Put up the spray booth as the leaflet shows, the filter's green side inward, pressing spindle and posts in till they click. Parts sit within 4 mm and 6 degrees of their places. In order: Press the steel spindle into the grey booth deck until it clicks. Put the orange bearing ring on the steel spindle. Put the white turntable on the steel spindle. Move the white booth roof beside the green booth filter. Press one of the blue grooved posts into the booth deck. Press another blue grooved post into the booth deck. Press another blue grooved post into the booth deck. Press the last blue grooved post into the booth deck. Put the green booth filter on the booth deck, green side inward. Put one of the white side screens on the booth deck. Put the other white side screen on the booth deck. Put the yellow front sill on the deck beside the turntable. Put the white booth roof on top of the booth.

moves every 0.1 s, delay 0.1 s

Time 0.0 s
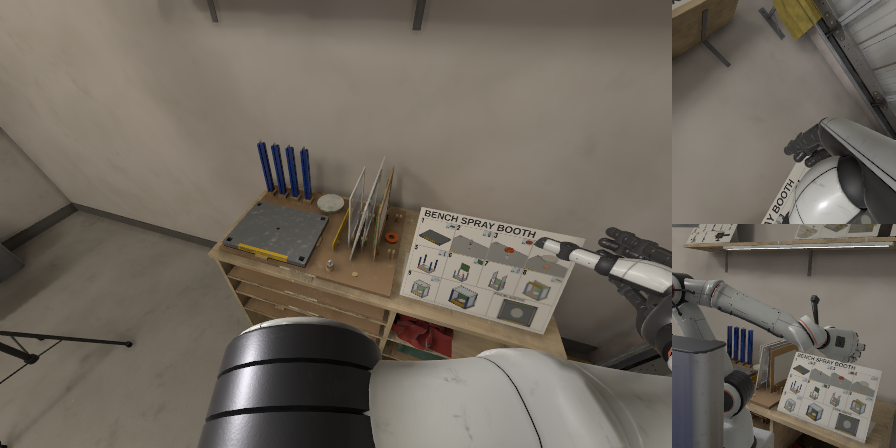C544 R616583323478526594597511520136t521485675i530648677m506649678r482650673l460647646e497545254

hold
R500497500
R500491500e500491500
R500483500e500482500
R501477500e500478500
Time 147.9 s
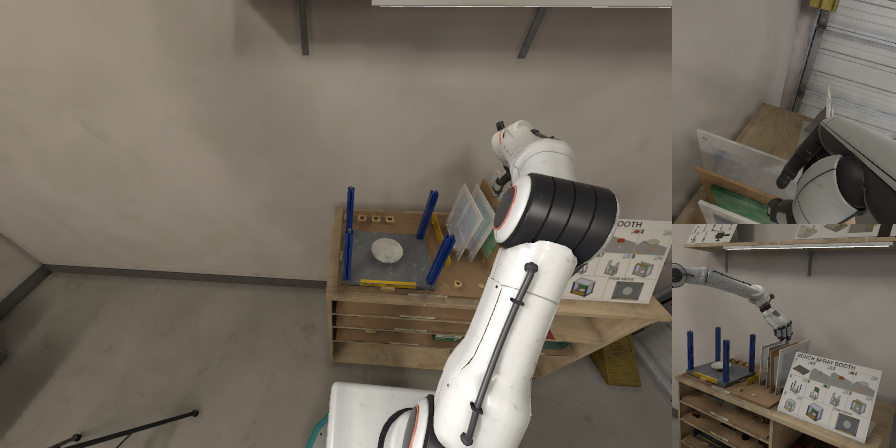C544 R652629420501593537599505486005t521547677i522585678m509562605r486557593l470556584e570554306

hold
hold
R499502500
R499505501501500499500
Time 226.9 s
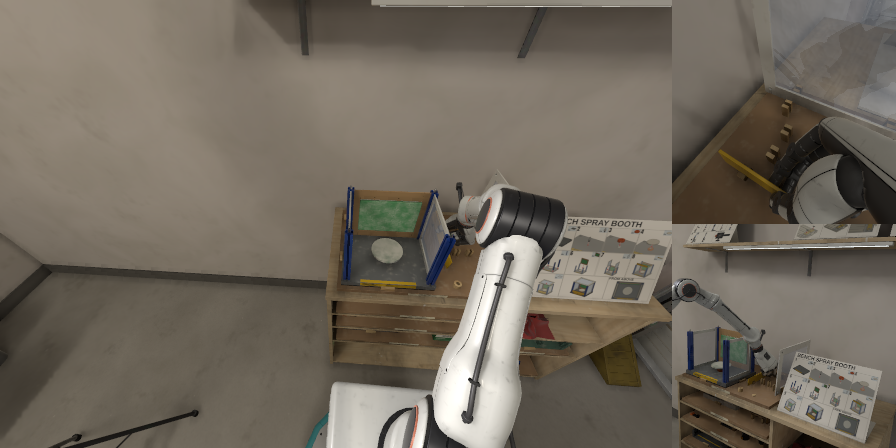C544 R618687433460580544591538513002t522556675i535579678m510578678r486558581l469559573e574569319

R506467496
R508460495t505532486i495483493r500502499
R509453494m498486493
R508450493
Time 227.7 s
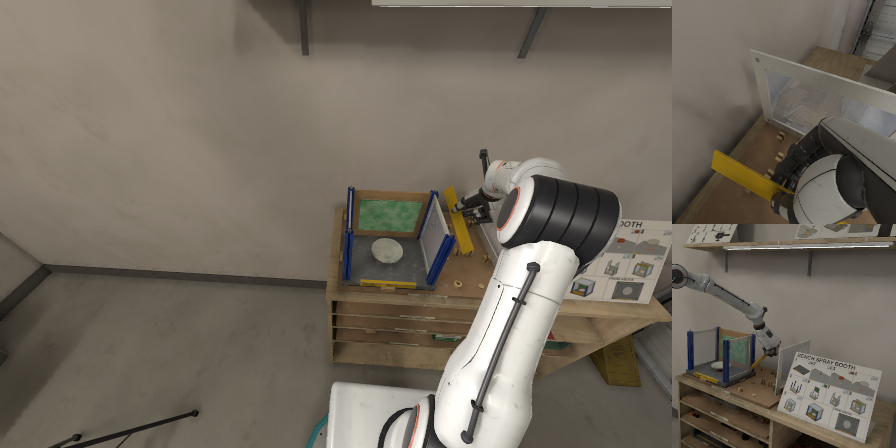C544 R623651427459580544591538515000t520557675i532577678m508576677r486561580l469559572e571555306

R489451488501492498500
R486454487502489498500
R482456487502486498500
R479457486502483497500
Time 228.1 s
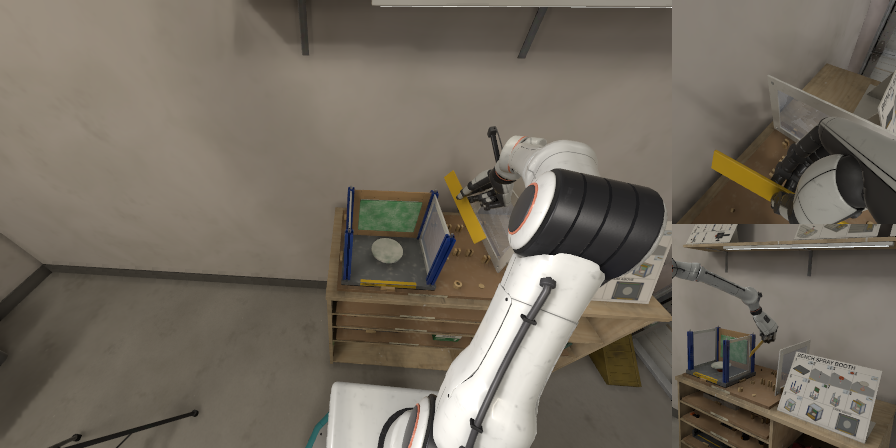C544 R618631422456580541590535528000t520557675i532577678m508576677r486561580l469559572e567547297

R477459485502482497500t507530487m499485492
R475464483503482497500
R473470482503482497500
R470477481503482497500
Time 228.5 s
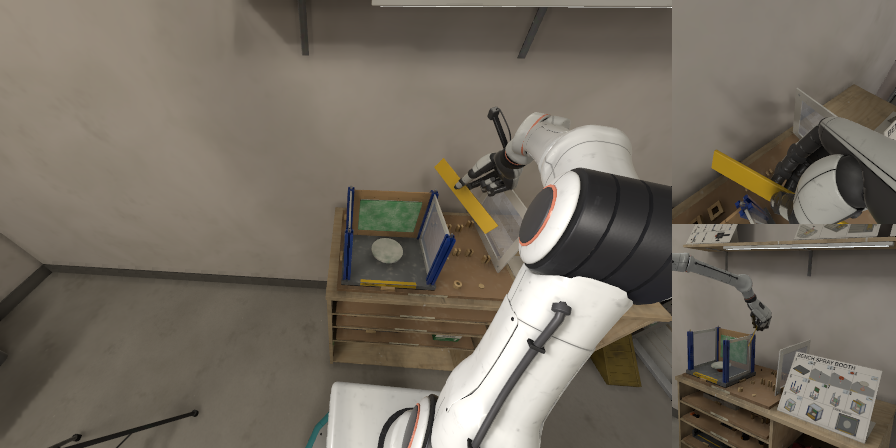C544 R607615415452582532581528551000t520556675i532577678m508576677r486561580l469559572e562541287

R467483479503481497500
R464490477503481497500
R463497476502482497500
R461502475502482497500
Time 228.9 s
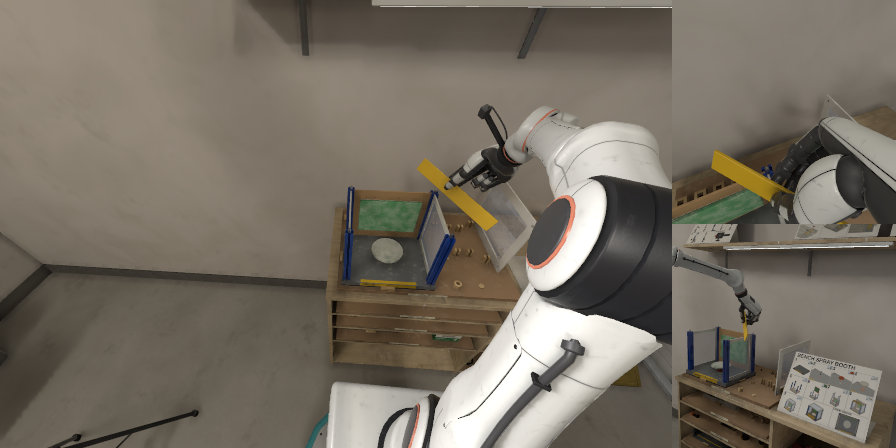C544 R592609406450584522566521572000t520556675i532577678m508576677r486561580l469559572e556536277

R459504474503482497500
R459504473503482497500
R458505473502482497500
R459505474502482497500
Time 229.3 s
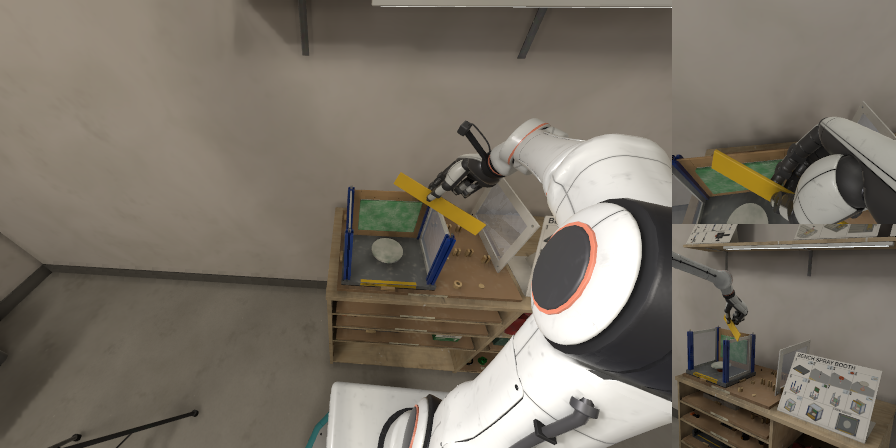C544 R574612395451587512545514588000t520556675i532577678m508576677r486561580l469559572e550534267

R459505474502481497500
R460504475502482497500
R464504477502484497500t508530487i497483492
R469504480501486498500
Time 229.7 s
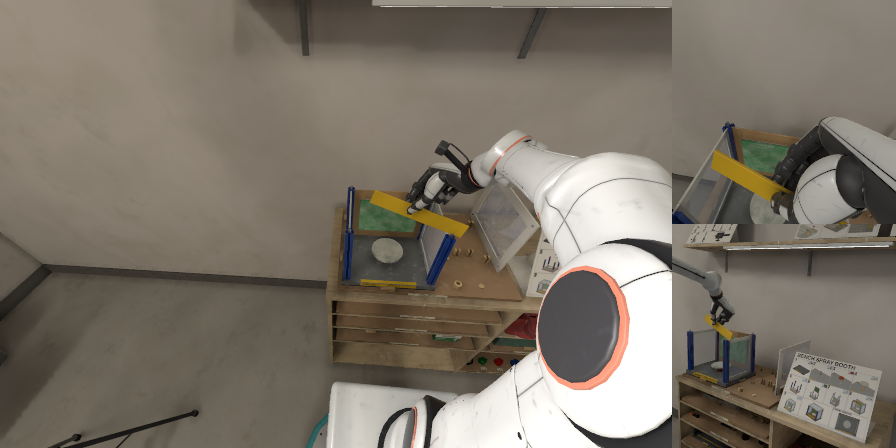C544 R557614384455589503522508597000t520557675i532577678m508576677r486561580l469559572e545532258

R476503484501489499500
R481502487501492500500
R487501491500494500500
R493500495
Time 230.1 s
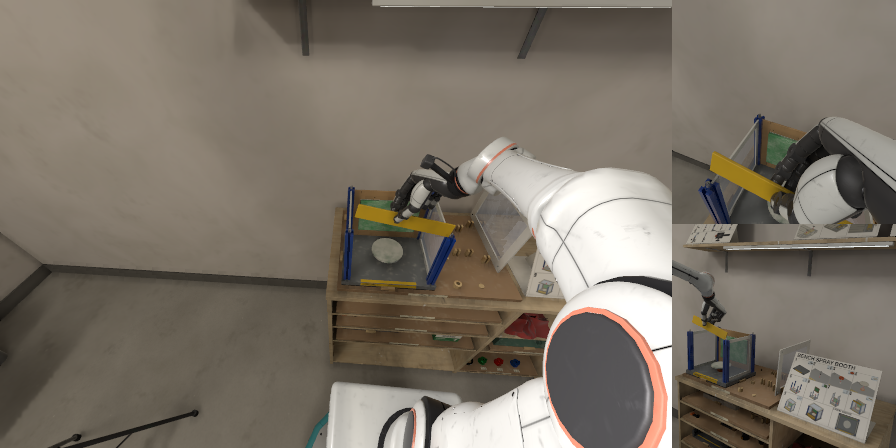C544 R547616378458591498507506600000t520556675i533577677m508576677r486561580l469559572e543532253

R498500498
hold
hold
hold
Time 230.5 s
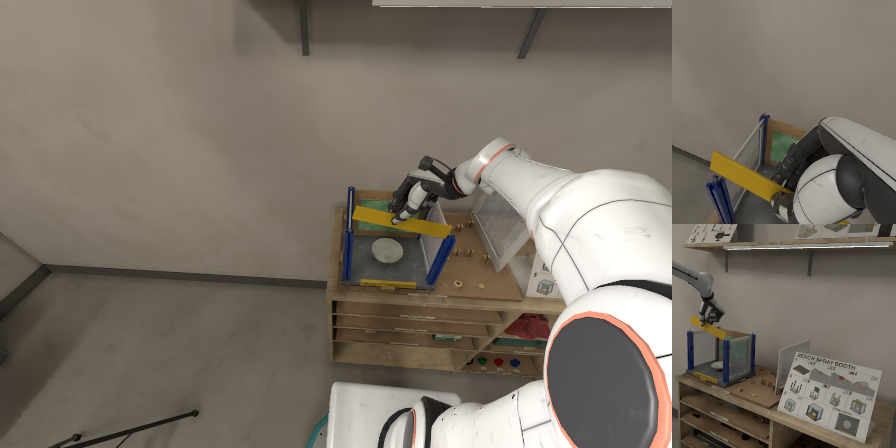C544 R546616377458590497505506600000t520556675i533577677m508576677r486561580l469559572e543532252

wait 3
R501499500
Rt509530487i497484493m499484491
hold
hold
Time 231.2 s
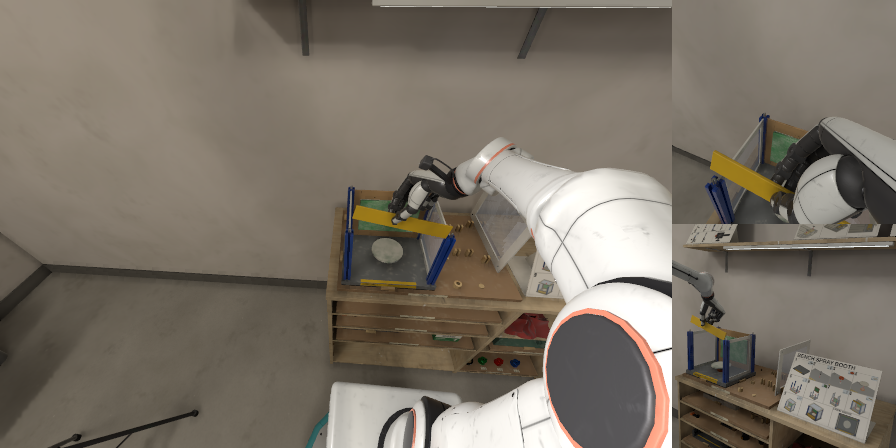C544 R546616377457590496505506600000t521556675i533577677m508576677r486561580l469559572e543532252

R500500499501500498500
R499501498502500496500
R498501498503500494500
R498502497503500493500
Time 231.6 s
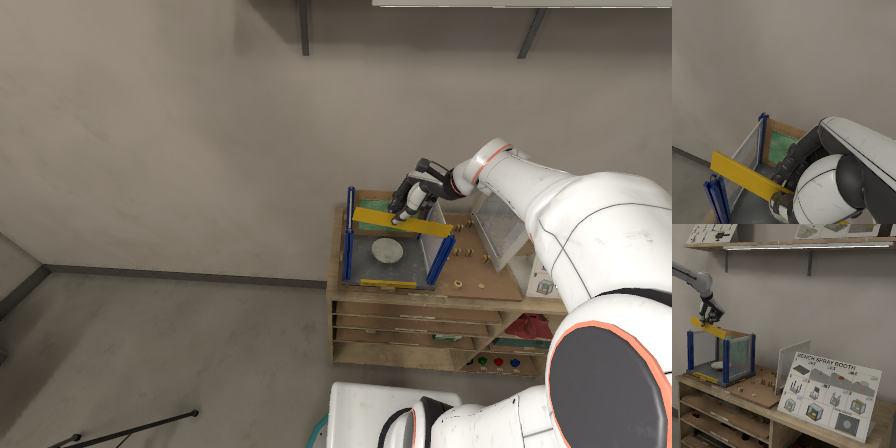C544 R546617377461592498505504600000t521556675i533577677m508576677r486561580l469559572e543532251

R497502497504500490500
R497503497505500488500
R497502497505500489500
R498502497504500491500
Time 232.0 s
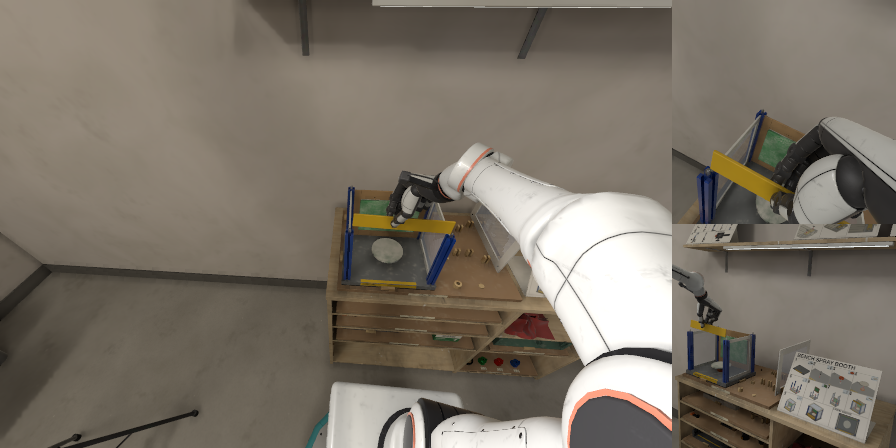C544 R546618377476597504506497600000t521556675i533577677m508576677r486561580l469559572e541533245

R499501498503500494500
R499501499502500496500
hold
hold
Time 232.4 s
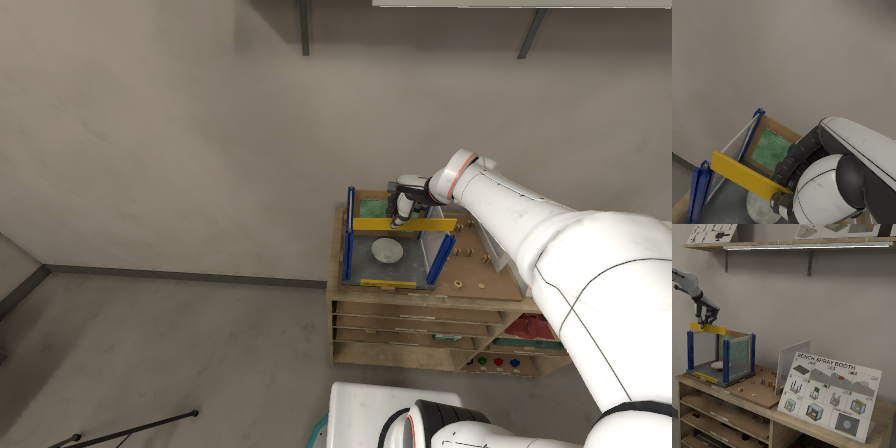C544 R546619376484598508506493600000t521556675i533577677m508576677r486561580l469559572e541534240

hold
R501500499
R501501499
R501503499
R501504500500501500500
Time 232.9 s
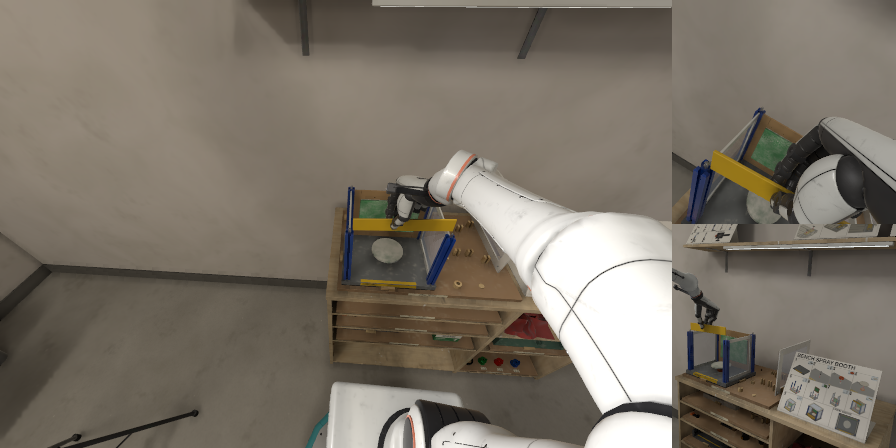C544 R546619376484598508505493600000t521556675i533577677m508576677r486561580l469559572e541534240

R501504500
R500504499
R500504499
R500504500
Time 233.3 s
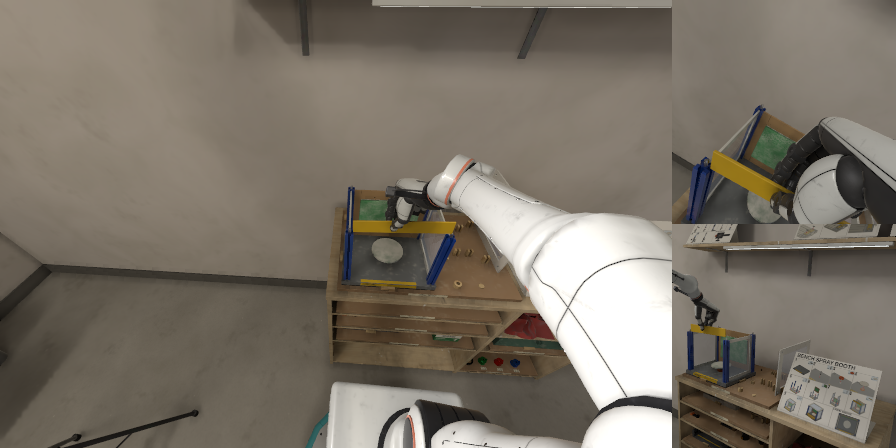C544 R546622376484598508506493600000t521556675i533577677m508576677r486561580l469559572e541533241

R499504500
R498503499500500501500
R498502499
R500503500500500501500
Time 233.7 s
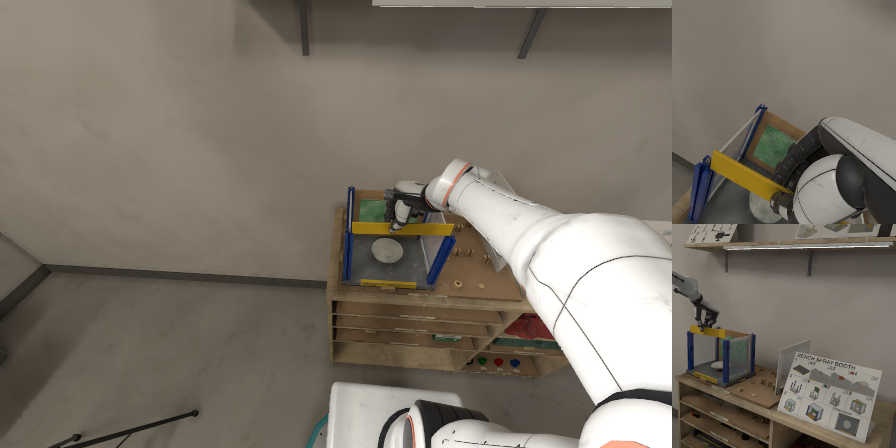C544 R545623376483598508506493600000t521556675i533577677m508576677r486561580l469559572e542533241

R501504500500500502500
R502504499500500503500
R502504499
R501504499500500502500
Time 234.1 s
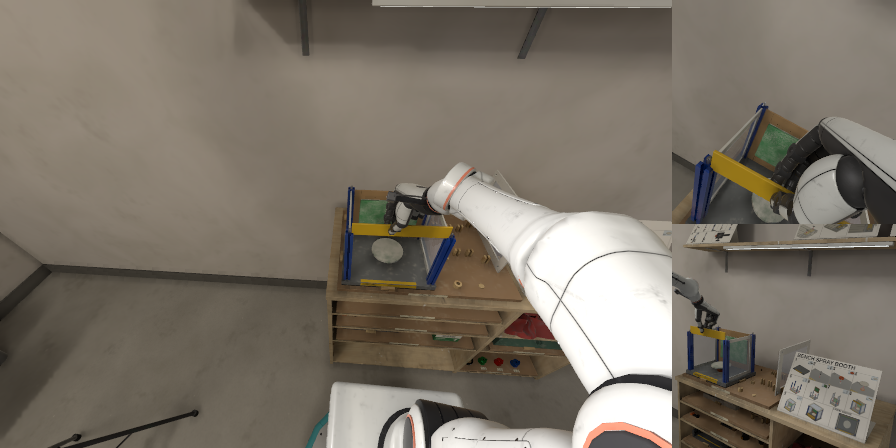C544 R545625376480598508506493600000t521556675i533577677m508576677r486561580l469559572e542533243

R501505499
R502505499
R502504499
R501502499
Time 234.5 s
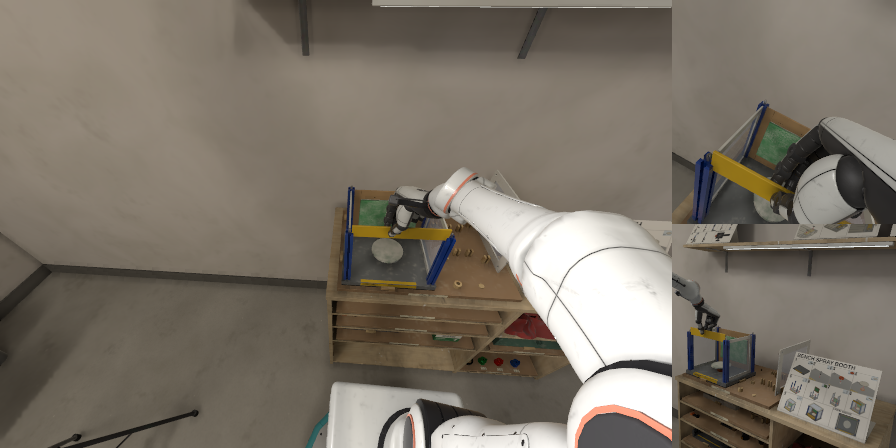C544 R545628376479597508506493600000t521556675i533577677m508576677r486561580l469559572e542533244

R501501499
hold
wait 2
R501502499t510529487m499483490
R501504500
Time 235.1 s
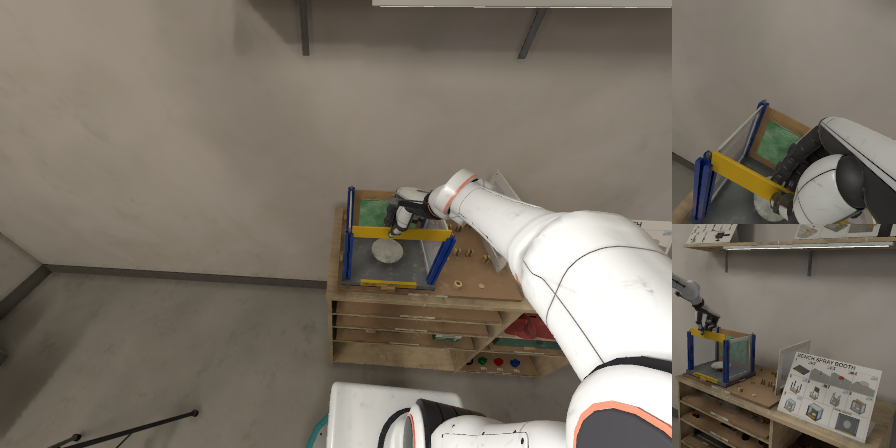C544 R545628376479597508506493600000t521556675i533577677m508576677r486561580l469559572e542533244

R501508500
R501511499500501501500
R501515499
R501519499
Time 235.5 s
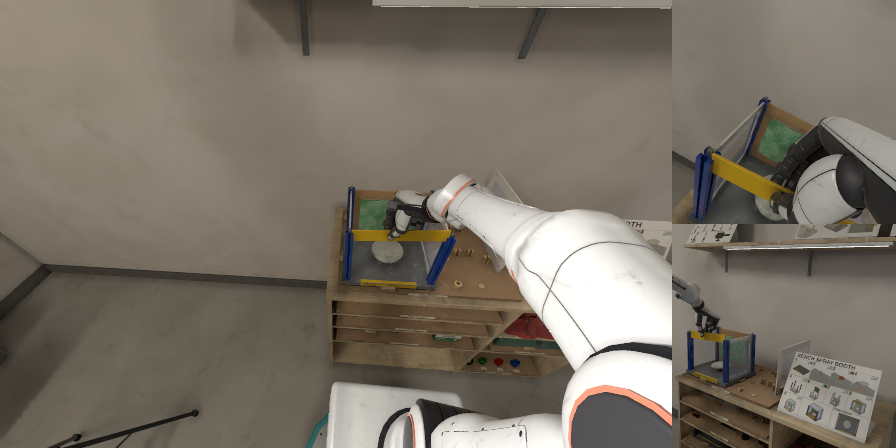C544 R545632377479597508506494600000t521556675i533577677m508576676r486561580l469559572e542533246

R501523499499500500500
R501527499
R501526499
R501523498t506529488m499484492
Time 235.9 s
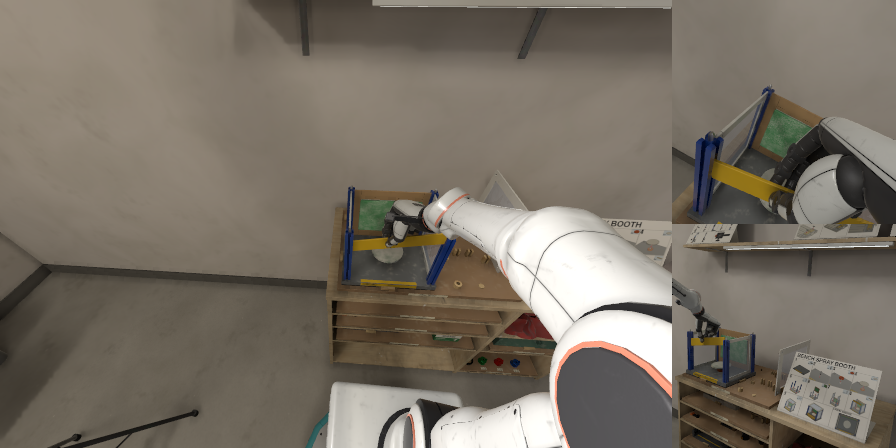C544 R545641377479598507506495600000t523556675i533577677m508576676r486561580l469559572e543532251

R501523498
R501524498
R501525497
R501525497500501501500
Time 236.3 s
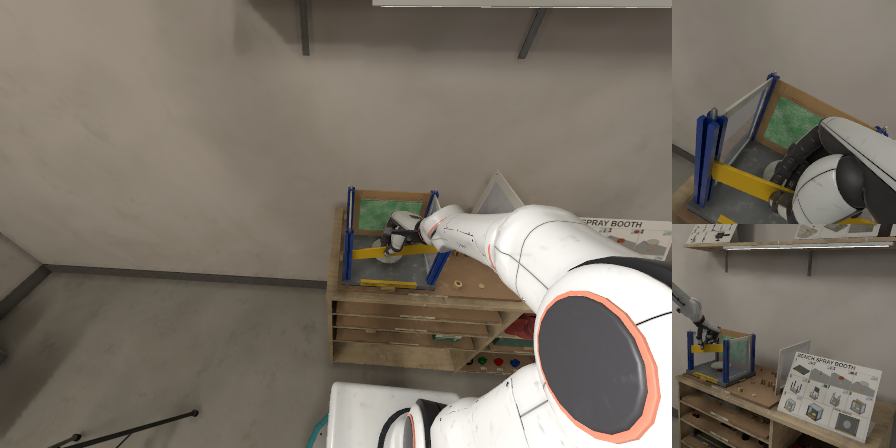C544 R545651377479597507506494600000t523556675i533577677m508576676r486561580l469559572e544532257

R501524497
R501524497
R501525497
R502525497499501500500
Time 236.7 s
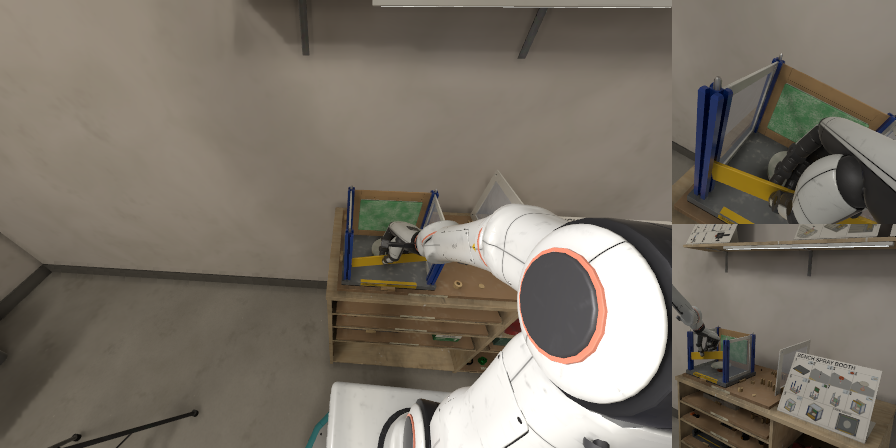C544 R545661377478597507506494600000t523556675i533577677m508576676r486561580l469559572e546533265

R501525496
R501525496t504529488
R501525496
R501523495
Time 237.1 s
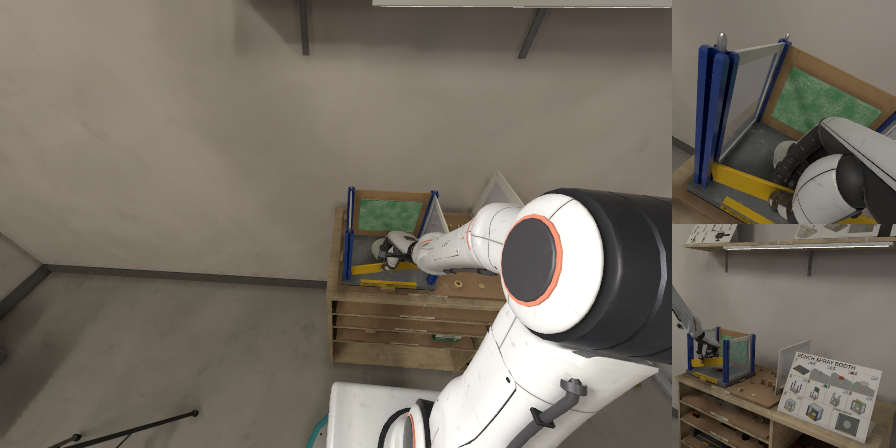C544 R545672377479597507506494600000t523556675i533577677m508576676r486561580l469559572e548535274

R500520495
R501519495
R501518495
R501518496t502531486m499485492
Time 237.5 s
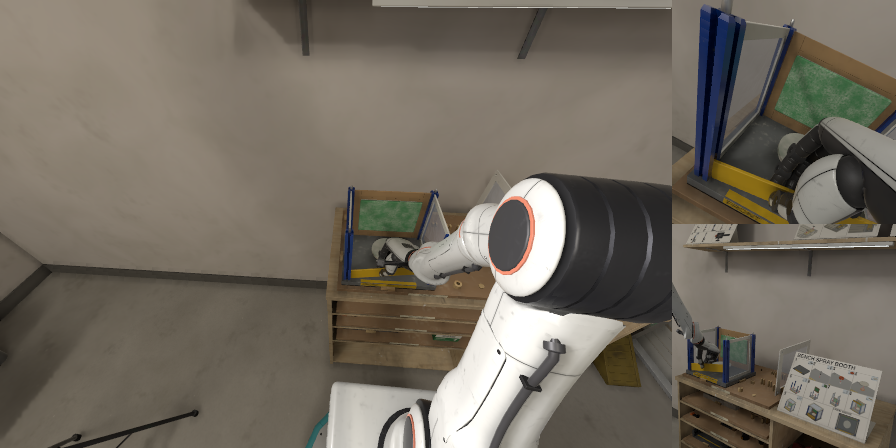C544 R545679378478597508507493600000t523557675i533577677m508577677r486561580l469559572e549536281

R500508497
R500504497
hold
hold
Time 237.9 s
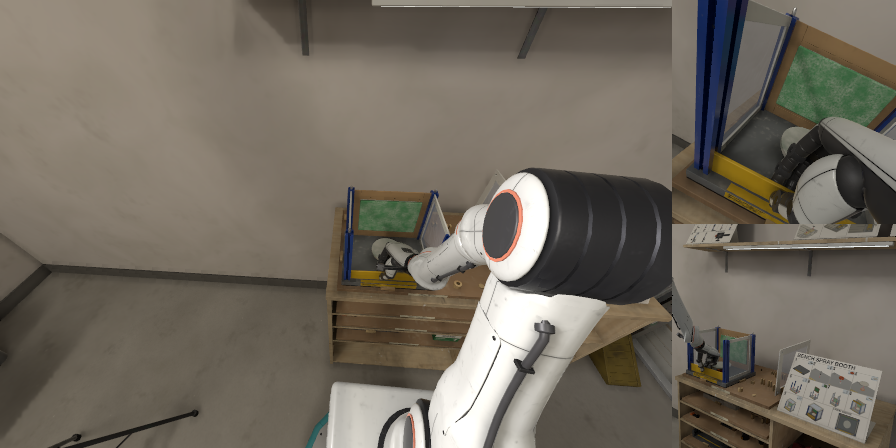C544 R545683377478597508507494600000t523557675i533577677m508577677r486561580l469559572e550538284

R500502498t502523491i498488496m500488494
R501501499500500500500t501508498i499496499m500496498
Rt500499500i500501500m500501500
R500501499t500499500
Rt500499500i500501500m500502500
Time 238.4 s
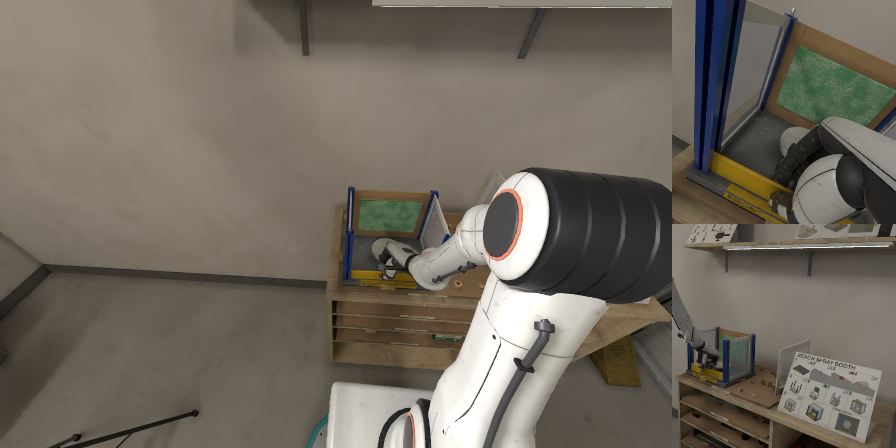C544 R546683377477597508507493600001t523556675i533579678m508578678r486561580l469559572e550538285

Rt500498500i500502500
Rt499494500i500506500m500507500r500499502l500499502
Rt499492501i500508500r500500505
Rt499494501i501505500r500499506l501498507
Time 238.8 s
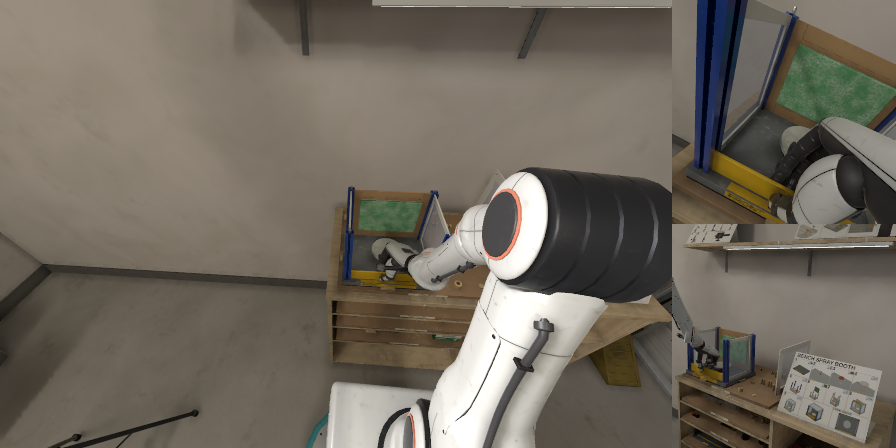C544 R546683377477597508507494600008t523553675i533582678m508582678r486561580l469559573e550538285

R500498500m501502500r500495506l501498505
R500494500r500496506l501497505
R501488500t500499500r500499507l501498504
R501480499
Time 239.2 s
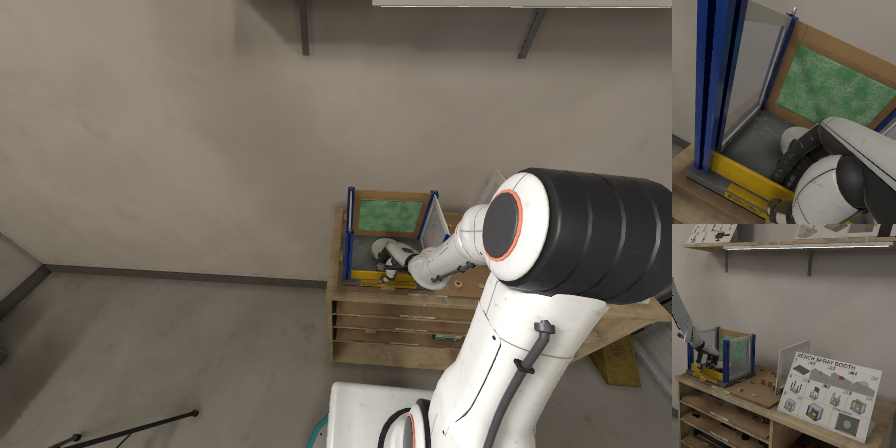C544 R546682377477597508507494600019t522547676i534587678m509587678r486556588l469556579e550538284

R501472499r500500503l501500502
R500468500r500500501l500501502
R500469500500500500500
R500477500l500501502
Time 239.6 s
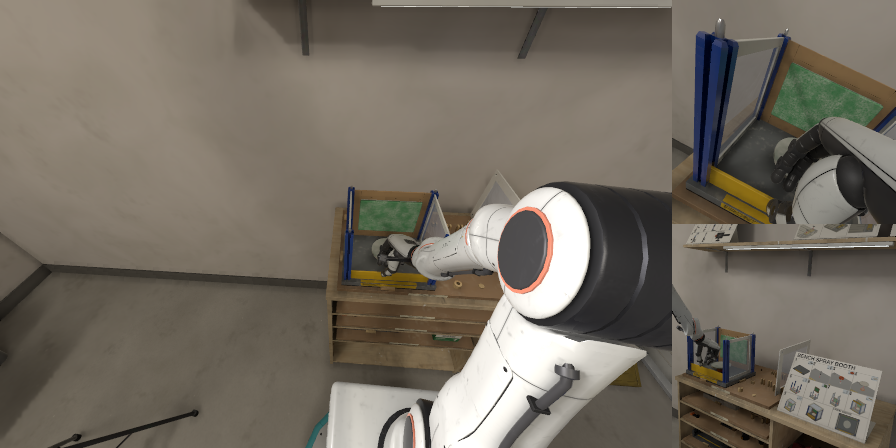C544 R546671377478597508507493600020t522546676i534587678m509587678r486557593l470555583e548535274

R501486500500500500500
R501494500
R500498500
hold
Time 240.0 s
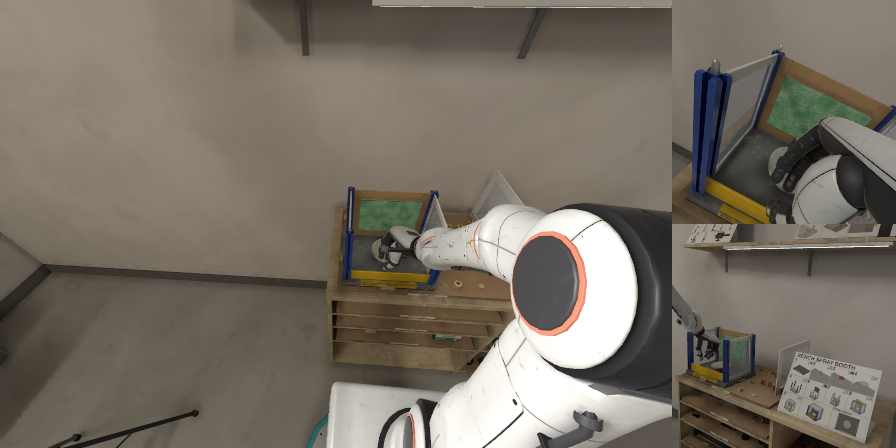C544 R546664377478597508507493600020t522546676i534587678m509587678r486557594l470556585e547533267

hold
Ri500501501
Rt499493502i500509503m500504501r500500501
Rt499475504i500529505m500519504r499498519l501497507
Rt499455502i498542502m499538504r497515555l501500536
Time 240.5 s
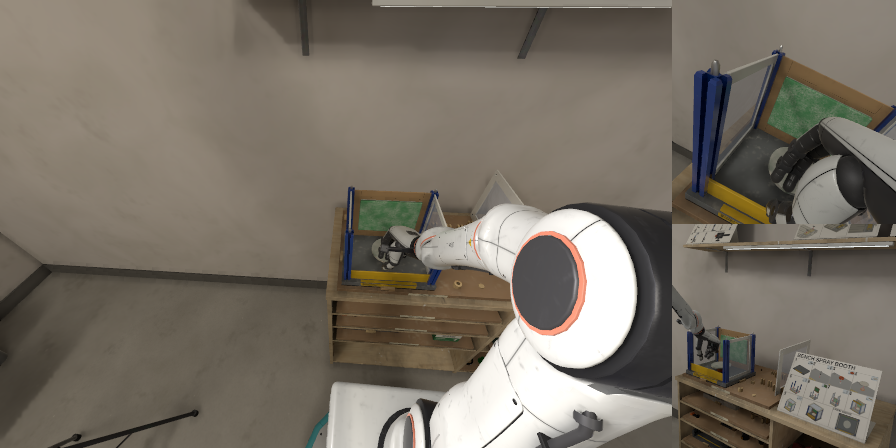C544 R546664377478597508507494600023t522544677i534590679m509588678r486557594l470556585e547533267

Rt501451497i497547496m497542501r494557574l496533564
Rt501464495i496532494m497539497r497588553l489583553
Rm498525496r499572519l490586519
Rr502532501
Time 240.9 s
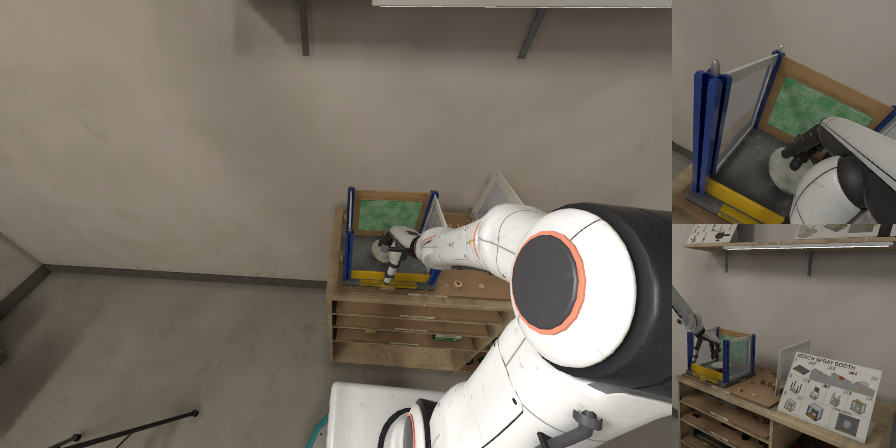C544 R546664377478597508507494600129t522491677i531645678m507636681r481612674l465593654e547533268

Rr501512498l499518493
Rl500506497
hold
hold
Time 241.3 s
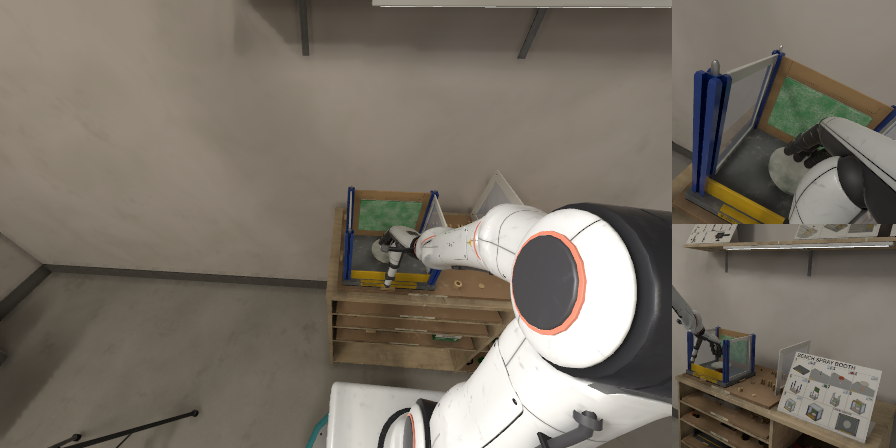C544 R546664377478597508507494600136t522484675i530648677m506649678r483649673l460646646e547533267

hold
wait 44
R502495499500501500500t500511502i500494501m500494500r500495500l500495503
R505490499500503500500t500516502i500488501m500489500r500489500l500491505
R509483498501505501500t500515501i500490500m500489500r500488500l500490505
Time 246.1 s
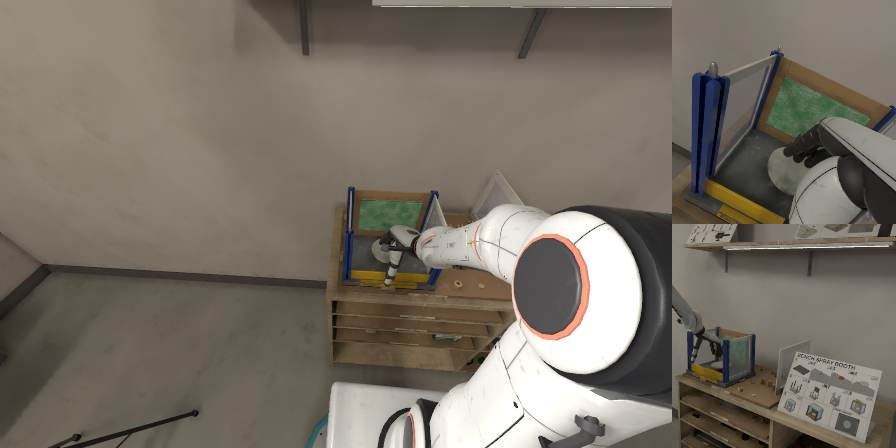C544 R546663377478597508508494599131t522491677i529642679m506645678r483646673l461642649e546533267

R512477498501506501500t499510500i500495499m500489500r500489500l500490504
R515469498501508501500t499510500i500493499m500488500r500488500l501491504
R518464498501510502500t500511500i500490500m500488500r500488500l500492503
R520460497501511502500t500510500i500490500m500488500r500488500l500491501
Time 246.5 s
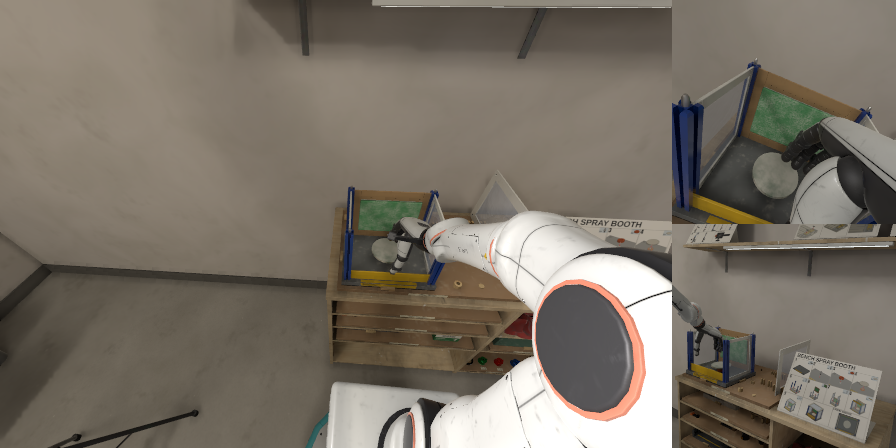C544 R552652376477597512520492598101t521507677i529630678m506629678r483629673l461629654e545532257

R521459497500511501500t500509500i500489500m500488500r500488500l500487501
R523456498500512501500t500508500i500490500m500488500r500488500l500489500
R525455498501513502500t500508500i500490500m500488500r500488500l500490500
R528459501501513502500t500508500i500489500m500488500r500488500l500490500
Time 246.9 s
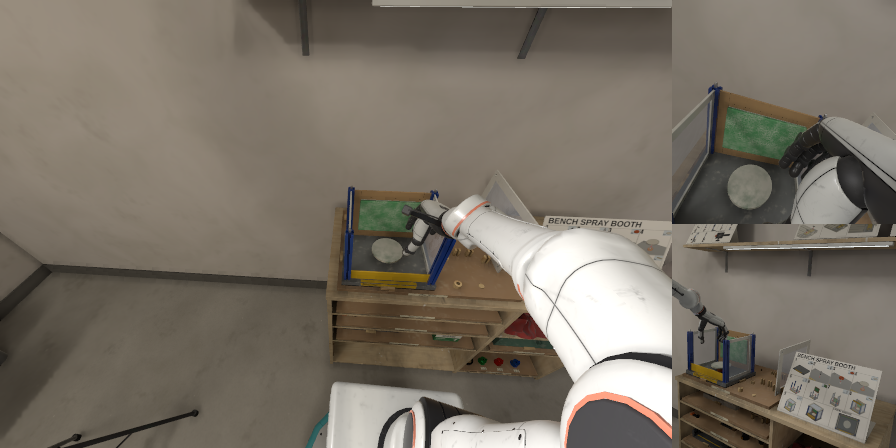C544 R561634375477596518537492592075t521519677i529616678m506614678r483614673l461614655e541533244

R531465505500513502500t500509500i500488500m500488500r500488500l500490500
R534474510500513501500t500510500i500487500m500487500r500488500l500490500
R538481514500514501500t500511500i500487500m500487500r500488500l500489500
R541490519500514501500t500511500i500487500m500494500r500495500l500495500
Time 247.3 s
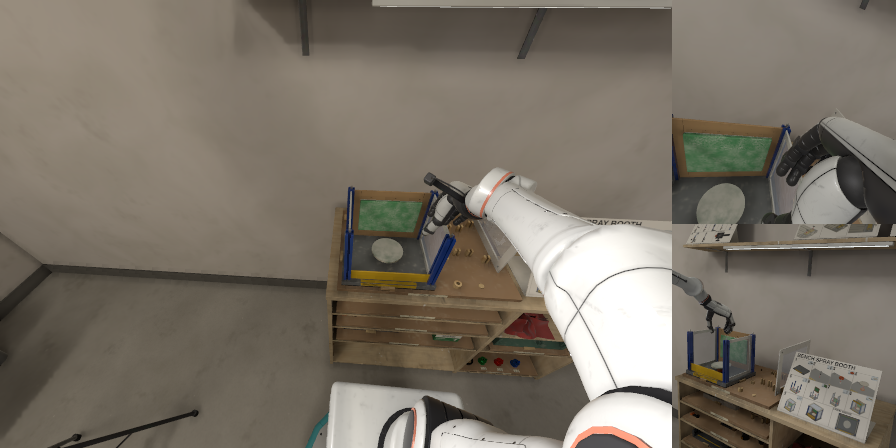C544 R575620378478595524556492583047t521530677i529601678m506597678r483598673l461601656e539534241

R544497523501513501500t500511500i500493500m500495500r500495500l500495500
R546502525501514501500t500505500i500496500
R547504526501514501500t500502499i500498499m500498499
R546505526502514501500t500502499
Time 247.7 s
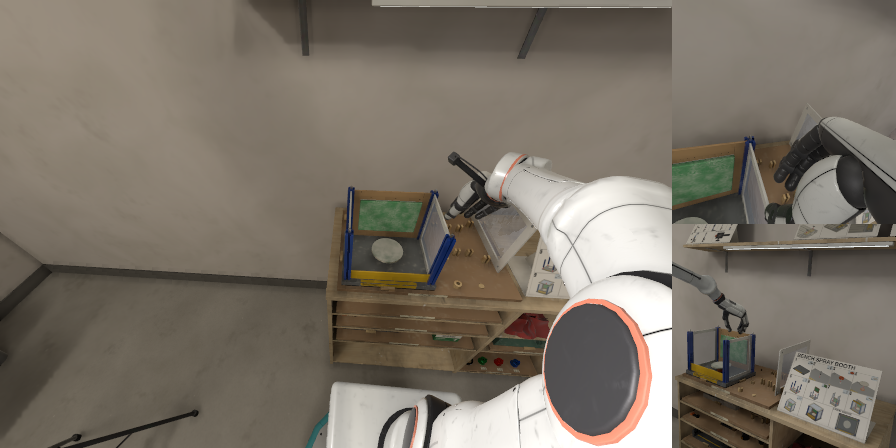C544 R594618388480594529572494569028t521541677i529591678m506590678r483591673l461594656e543532253

R547505527502514501500
R546505526501514501500t500501500i500501500
R546505526501514500500
R547505526502515500500
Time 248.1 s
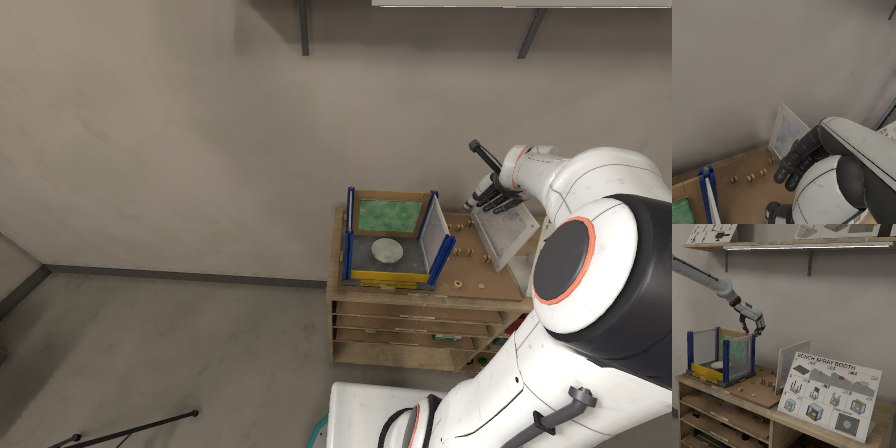C544 R615620399483593533584496553026t521543676i529590678m506590677r483591673l461594656e551534269

R547505527502515501500
R547505527502514501500
R546505527501514500500
R546505527501515500500
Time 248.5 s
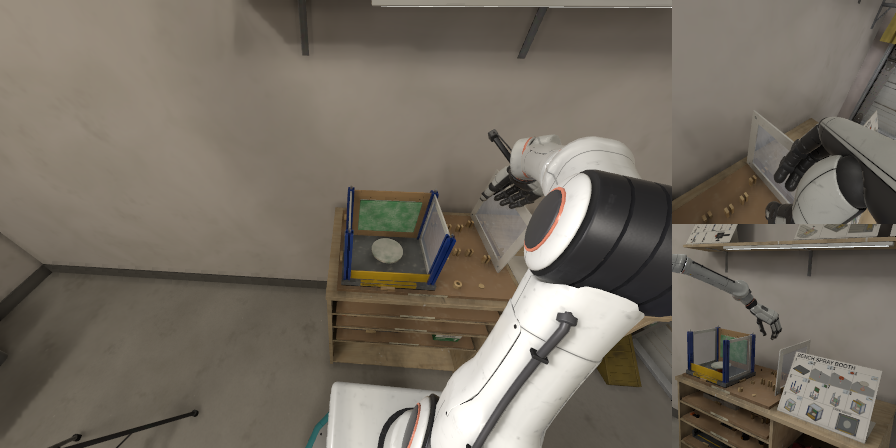C544 R635622411488592538594498535026t521543676i529590678m506590677r483591673l461594656e561539284

R546505527502515501500
R544505525502513501500
R539504522501512500500
R532503518501511500500
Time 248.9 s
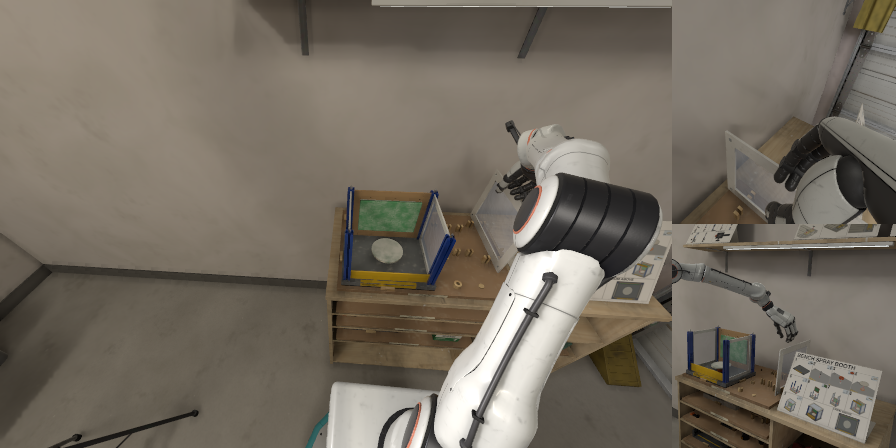C544 R655624422493591541599501515026t521543676i529590678m506590677r483591673l461594656e571550299

R526503516502509500500
R519502511501506499500
R512501507501504499500
R505500504
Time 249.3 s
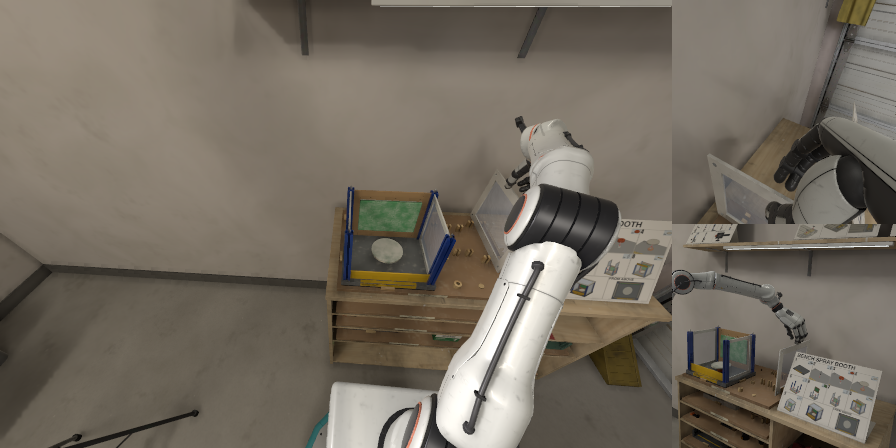C544 R666625428497591542600502504026t521543676i529590678m506590677r483591673l461594656e578560309

R501500501
hold
hold
hold
hold
